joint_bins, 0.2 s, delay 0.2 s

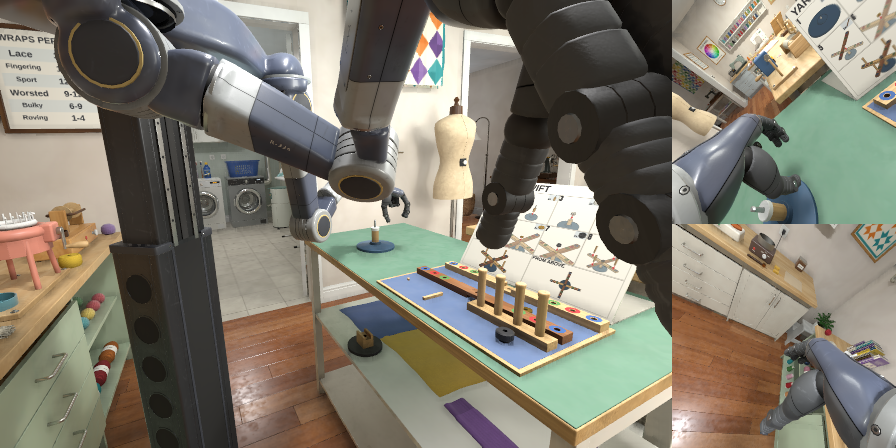R joints -26 69 57 104 -73 -89 1, 468 -395 332, 2 1 -100, 41 -91 0, 96, tips 15 -12 123, 21 106 124, 4 106 125, -13 107 122, -28 104 102. L joints 70 17 3 98 25 -76 -36, 306 605 144, 11 13 -99, -80 -57 -17, 53, tips 15 -13 124, 23 -80 125, 6 -80 125, -10 -40 66, -21 -39 60. Torso joints 678. Base. Camera 409 -523 375, -27 94 -22, 96 27 -4

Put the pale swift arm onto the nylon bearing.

128 128 128 128 128 128 128 255 128 128 128 128 128 128 128 128 128 128 128 128 128 128 128 102 115 112 134 95 153 170 139 128 128 128 128 128 128 128 128 128 128 128 128 128 128 128 128 128 128 128
